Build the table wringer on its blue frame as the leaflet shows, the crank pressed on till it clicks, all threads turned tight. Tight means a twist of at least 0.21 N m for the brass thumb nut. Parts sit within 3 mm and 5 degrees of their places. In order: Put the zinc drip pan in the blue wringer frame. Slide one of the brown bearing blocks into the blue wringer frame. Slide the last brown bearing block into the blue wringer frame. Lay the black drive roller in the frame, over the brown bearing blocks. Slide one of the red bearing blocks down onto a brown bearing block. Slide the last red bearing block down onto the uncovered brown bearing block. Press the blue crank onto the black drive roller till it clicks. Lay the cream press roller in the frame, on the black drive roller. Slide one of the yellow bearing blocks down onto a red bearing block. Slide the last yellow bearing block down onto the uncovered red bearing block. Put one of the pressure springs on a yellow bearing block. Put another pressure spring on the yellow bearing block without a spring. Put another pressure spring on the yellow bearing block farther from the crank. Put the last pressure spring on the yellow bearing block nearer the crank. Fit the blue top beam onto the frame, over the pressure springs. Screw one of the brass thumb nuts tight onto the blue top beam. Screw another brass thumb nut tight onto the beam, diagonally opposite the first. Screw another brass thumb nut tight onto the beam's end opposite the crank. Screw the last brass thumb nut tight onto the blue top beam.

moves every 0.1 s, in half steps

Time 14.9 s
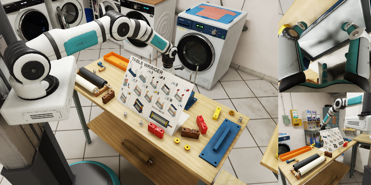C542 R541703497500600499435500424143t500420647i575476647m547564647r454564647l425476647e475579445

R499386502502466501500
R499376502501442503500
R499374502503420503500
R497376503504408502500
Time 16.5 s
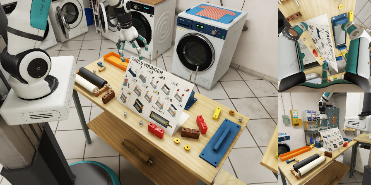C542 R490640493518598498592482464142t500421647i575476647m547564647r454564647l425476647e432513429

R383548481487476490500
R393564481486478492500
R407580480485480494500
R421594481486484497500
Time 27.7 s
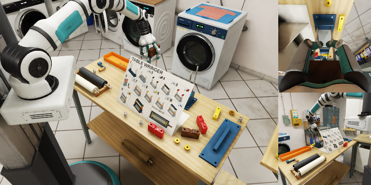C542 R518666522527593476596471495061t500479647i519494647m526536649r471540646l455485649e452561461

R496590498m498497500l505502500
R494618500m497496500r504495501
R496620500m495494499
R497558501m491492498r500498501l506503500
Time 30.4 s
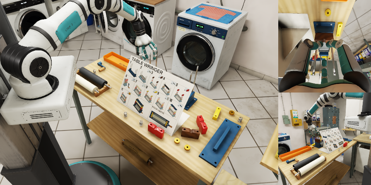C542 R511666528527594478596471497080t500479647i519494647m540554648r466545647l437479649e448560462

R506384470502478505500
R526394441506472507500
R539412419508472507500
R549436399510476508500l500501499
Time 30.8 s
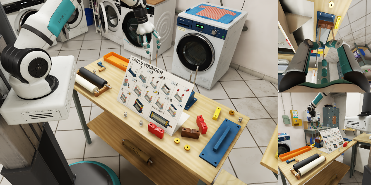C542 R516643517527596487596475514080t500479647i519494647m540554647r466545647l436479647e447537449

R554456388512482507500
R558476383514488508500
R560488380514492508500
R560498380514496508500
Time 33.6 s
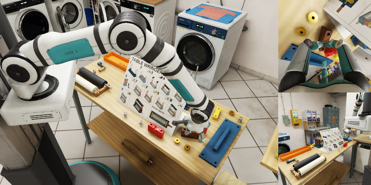C542 R564696405508593535574471561080t500479647i519494647m540554647r466545647l436480647e491561386

hold
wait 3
Rt500481500i519494500m484478500r511488500l526508500
R498496499t500477500i522493500m486481500r509491500l523507500
Rt500478499i523493499m490487499r505495499l515505499
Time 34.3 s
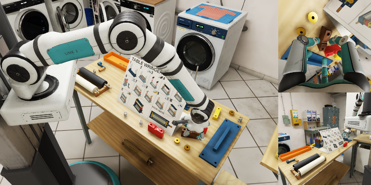C542 R564695405508593535574471561072t500465647i531490647m530540648r472538647l452485647e490561386

Rt500485499i517495500m500500499r498503499l500500499
Rt500488500i513496500m504506500r495507500l493497500
Rt500488500i512496500m506509500r493509500l490496500
Rt500489500i512496500m507510500r493510500l489496500
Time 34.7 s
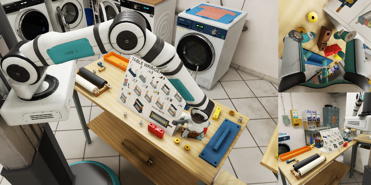C542 R564695405508593535574471561093t500445647i551484647m532544647r468544647l449483647e490561386

Rt500491500i510497500m506508500r494508500l490497500
Rt500494500i506498500
hold
hold
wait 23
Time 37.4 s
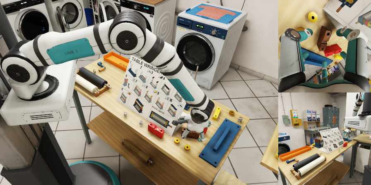C542 R564695405508593535574471561108t500438647i559481647m536550647r464550647l441481647e490561386

R498504499
R497512501
R497516501
R498516499
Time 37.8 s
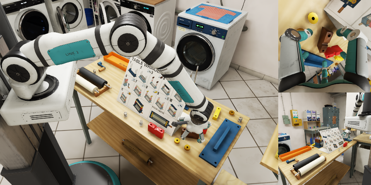C542 R564698405508593535574471561108t500438647i559481647m536550647r464550647l441481647e491563386

R496518498
R496518498
R497518501
R497516501
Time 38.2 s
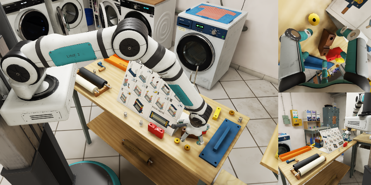C542 R564702405508593535574471561108t500438647i559481647m536550647r464550647l441481647e492566386

R498518499
R499518497
R498518499
R498516499
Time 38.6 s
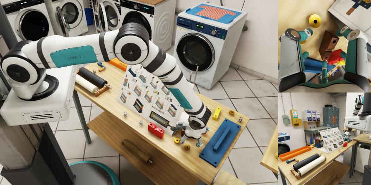C542 R564707406508593535574471561108t500438647i559481647m536550647r464550647l441481647e493570386

R498512499
hold
hold
hold
Ri488504500r508489500
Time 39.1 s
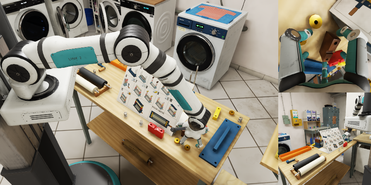C542 R564708406508593535574471561108t500438647i559481647m536550647r464550647l441481647e493571386

Ri490503501r506491501
Ri491503501r506492501
Ri492502501r506493501
Ri492503501r506493501
Ri491503501r507492501
Ri491504501
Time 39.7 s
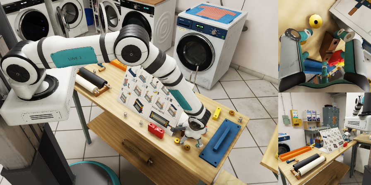C542 R564708406508593535574471561102t500437647i551483649m536550647r468543649l441481647e493571386

Rr507493499
hold
Ri490504499
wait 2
R498482499
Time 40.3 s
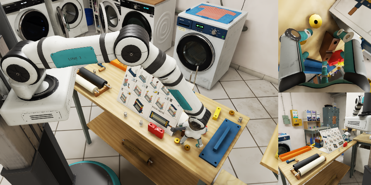C542 R564708406508593535574471561102t500437647i551483650m536550647r469542649l441481647e493571386

R498462499499502502500
R503436497497508503500
R507420494495512507500
R515420491493518508500
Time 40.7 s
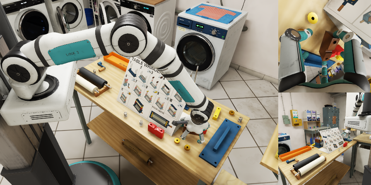C542 R565696405507594533578474557102t500437647i550482650m536550647r468542649l441481647e491562387

R518430488491524511500
R520436487490528513500
R522436487488532513500
R527422492486542514500
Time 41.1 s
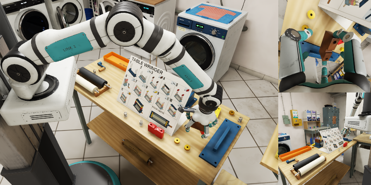C542 R570682402505597524590485541102t500437647i550482650m536550647r468542649l441481647e488555388

R530406499483552515500
R528396522480558511500
R522396546480562507500
R515400571482562501500
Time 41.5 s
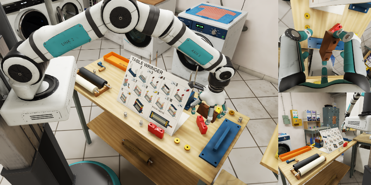C542 R576661406504600509600496501102t500437647i550482650m536550647r468542649l441481647e485548395

R507406589484558496500
R499416603486554492500
R494426610489550489500
R490434615493548486500
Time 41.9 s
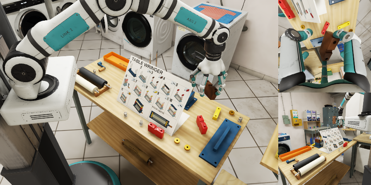C542 R577643428510599495592489462102t500437647i550482650m536550647r468542649l441481647e479541408

R488440616495548485500
R487448618496550483500
R486456620497554481500
R485476611500558478500
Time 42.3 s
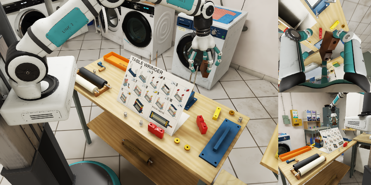C542 R575631454518597486569477432102t500437647i550482650m536550647r468542649l441481647e474541421

R483498595502560479500
R482520577504560480500
R483538564506556479500
R487542542505540483500
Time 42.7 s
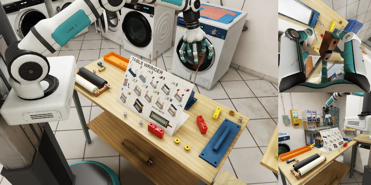C542 R572634471524595479534471411102t500437647i550482650m536550647r468542649l441481647e473548432

R492534520504522491500
R494518504502510496500
R496506498
hold
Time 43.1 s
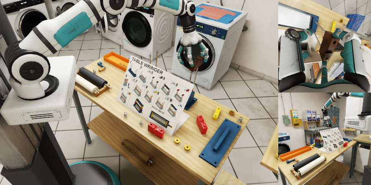C542 R571641475527593476518471406102t500437647i550482650m536550647r468542649l441481647e473552435

hold
hold
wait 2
R498494495
hold
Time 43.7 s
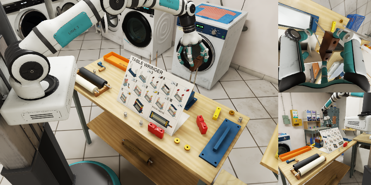C542 R571640475527593476518471406102t500437647i550482650m536550647r468542649l441481647e473552435

hold
R497498497
hold
R497500497
R496504498
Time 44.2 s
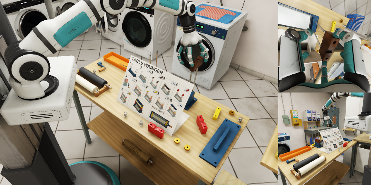C542 R571640475527593476518471406102t500437647i550482650m536550647r468542649l441481647e473551435

R494506498503502499500
R494506498
R497504497
R497508497
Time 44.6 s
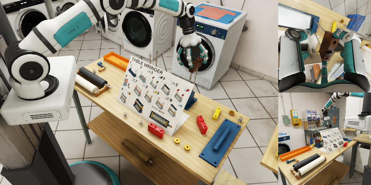C542 R571643475527593477517472406102t500437647i550482650m536550647r468542649l441481647e473551435

R499508497
R499508497
R497506497
hold
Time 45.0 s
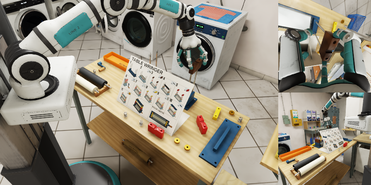C542 R570645475527593477517472406102t500437647i550482650m536550647r468542649l441481647e473553435

hold
hold
hold
R498502499
R500510500
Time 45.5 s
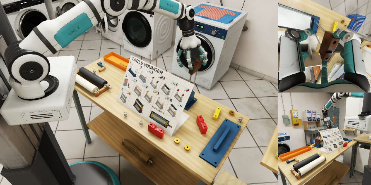C542 R571645475527593477517472406102t500437647i550482650m536550647r468542649l441481647e473553435

R499524497
R499538497
R499558497
R497580497
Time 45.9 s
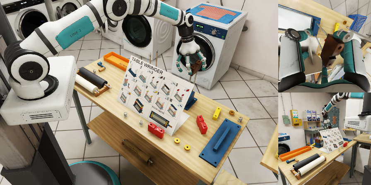C542 R571653475527593477517472406103t500437647i550482650m536550647r468543649l441481647e475557436

R500590496
R500590496
R497586497
R496584498i497501500r504496500
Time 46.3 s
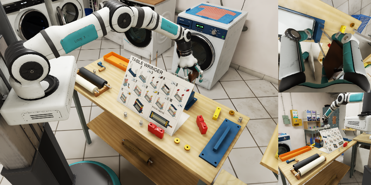C542 R571673475527593477517472406098t500437647i543486649m537550647r473538649l441481647e478569438

R496580498i495502500r505495500
R496570498i494503500
R499550497i493503499
R499530497i493503499
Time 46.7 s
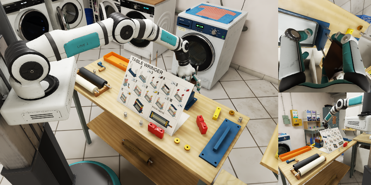C542 R571689475527593477517472406098t500437647i542485650m536550647r473538649l441481647e479581439

R497514497r505494499
Ri494503500
hold
Ri494504499r504494499
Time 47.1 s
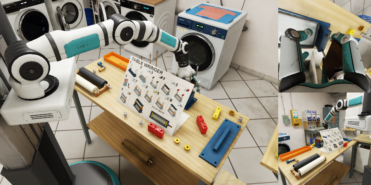C542 R571691475527593477517472406098t500437647i542485650m536550647r474538649l441481647e480583439

Ri506499498r495504498
Ri507500498
Ri507500498r494504498
Ri506500497r495504497
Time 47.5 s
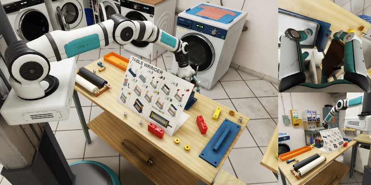C542 R571691475527593477517472406102t500437647i548485648m536550647r469541648l441481647e480583439

Ri506499497r497504497
Rr502500498
Ri498500498r504498500
Ri493501499r504496501
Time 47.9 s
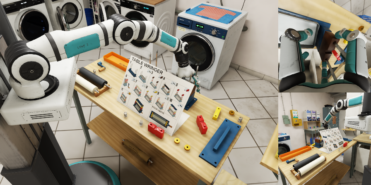C542 R571691475527593477517472406103t500437647i553483645m536550647r468543645l441481647e480583439

Ri492501500r506495502
Ri492502501r506496502
Ri493502502r507495502
Ri494503502r508493500
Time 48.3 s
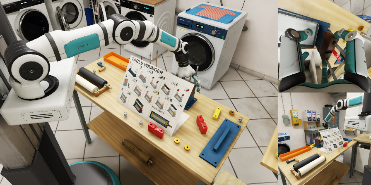C542 R571690475527593477517472406103t500437647i551483647m536550647r469543648l441481647e480583439

Ri492504501r510490498
R499502497i489506500
R499510497i486507498r509490498
R498518499
R497524497
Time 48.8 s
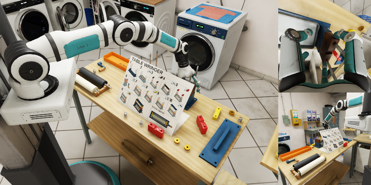C542 R571692475527593477517472406103t500437647i550483648m537550647r469543648l441481647e480584439

R497526497i495502498r503495498
R497526497r503494498
R497524497i495503498r504493498
R497512497i492505498r507490498
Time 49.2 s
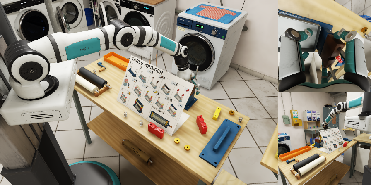C542 R571696475527593477517471406103t500437647i550483647m536550647r468543647l441481647e480589439

Ri489506498r510488498
Ri487507498r510489498
hold
Ri497501500r503498500
Ri499500500r501499500
Ri501500500r500499500
Rt500499500m501501500r499500500l499500500
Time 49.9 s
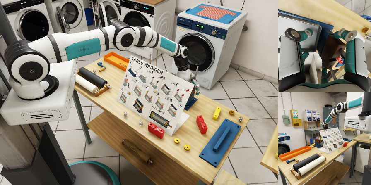C542 R571697475527593477517472406103t500437647i552483646m537550647r467543647l441481647e480589439

Rt500498500l498499500
Ri501500500m501502500r500501500
Rt500496500i503499500m502503500r499503500l496499500
Rt500496500i507498500m503504500r497506500l496499500
Rt500498500i509497500m502503500r495508500l498499500
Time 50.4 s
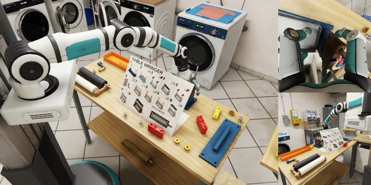C542 R571698475527593477517472406112t500433647i556481647m539554647r465547647l436479647e480589439

Ri509498500m500501500r495508500
Rt500501500i505499500l501500500
hold
R496494498
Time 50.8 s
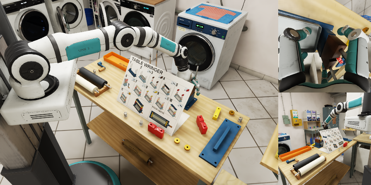C542 R571698475527593477517472406117t500433647i562480647m539554647r461553647l437479647e480589439

R493478501
R490458504
R483434510
R477414514
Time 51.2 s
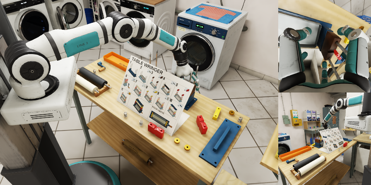C542 R569687478527593477517472406117t500433647i562480647m539554647r461553647l437479647e479580440

R474392517
R468380521499498502500
R455380527499492508500
R439392529496484516500
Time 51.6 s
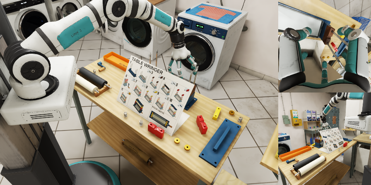C542 R560662483525594478522472407117t500433647i562480647m539554647r461553647l437479647e473560441

R428414529495476524500
R419436530496468531500
R414446530497462533500
R409448532499460534500
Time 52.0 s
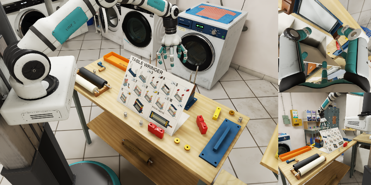C542 R542648490510597479550477417117t500433647i562480647m539554647r461553647l437479647e466548441

R399450537503452536500
R388454543505442536500
R381464544508432533500
R378478546512426529500
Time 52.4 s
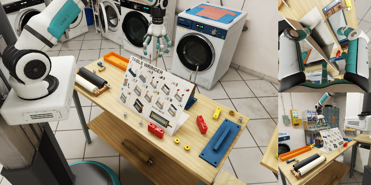C542 R518640500494599484585497448117t500433647i562480647m539554647r461553647l437479647e458538442

R376492545516420524500
R375504547520414521500
R375518547520408515500
R376528545521406506500
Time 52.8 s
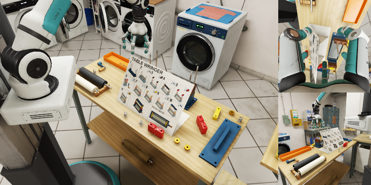C542 R491642511490599492599511513117t500433647i562480647m539554647r461554647l437479647e447530443

R379534544521404502500
R381540543520404497500
R382546541519410495500
R384548537517420494500
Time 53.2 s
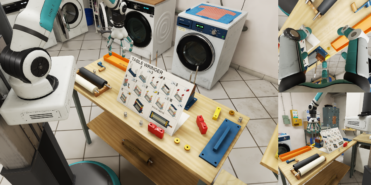C542 R465652521495600502567502574117t500433647i562480647m539554647r461554647l437479647e435526446

R385554533513436494500
R387562528509452493500
R390568522505470493500
R393574519502488496500
